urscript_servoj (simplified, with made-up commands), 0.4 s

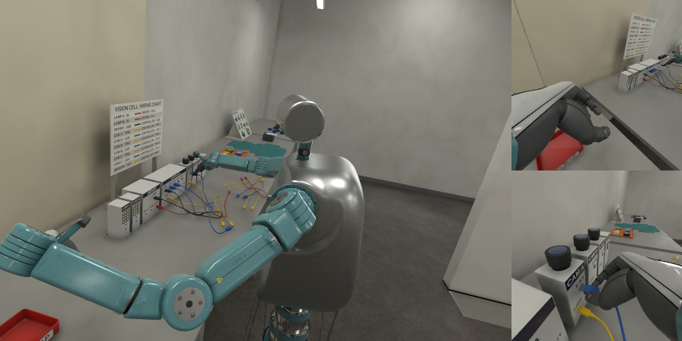R joints 60 50 -46 54 18 -52 115, 659 -612 98, 64 -1 -77, 3 -100 5, 4, tips 16 34 124, 16 61 125, 7 45 62. L joints 53 49 -1 66 92 -99 -6, 515 402 232, -23 -63 -74, -94 34 0, 16, tips 15 -25 124, 16 -68 125, 7 -43 74. Torso joints 298. Base. Camera 50 913 694, 16 -94 -31, -97 -22 14
right: servoj([1.0447, 0.8744, -0.8077, 0.9399, 0.3109, -0.9101, 1.9989])
right: rq_move(245)
right: set_thumb([0.016, 0.034, 0.124])
right: set_index([0.016, 0.061, 0.125])
right: set_middle([0.007, 0.045, 0.062])
left: servoj([0.9324, 0.8600, -0.0239, 1.1509, 1.5971, -1.7333, -0.1133])
left: rq_move(213)
left: set_thumb([0.015, -0.025, 0.124])
left: set_index([0.016, -0.068, 0.125])
left: set_middle([0.007, -0.043, 0.074])
set_torso([0.298])
set_base([0.000, 0.000, 0.0000])

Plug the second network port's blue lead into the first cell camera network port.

right: servoj([1.0739, 0.8384, -0.8118, 0.8847, 0.3009, -0.8967, 1.9826])
right: rq_move(255)
right: set_thumb([0.017, 0.058, 0.114])
right: set_index([0.020, 0.036, 0.114])
right: set_middle([0.007, 0.045, 0.063])
left: servoj([0.9358, 0.8588, -0.0262, 1.1453, 1.5955, -1.7336, -0.1162])
left: rq_move(211)
left: set_index([0.015, -0.068, 0.125])
set_base([0.000, 0.000, -0.0002])
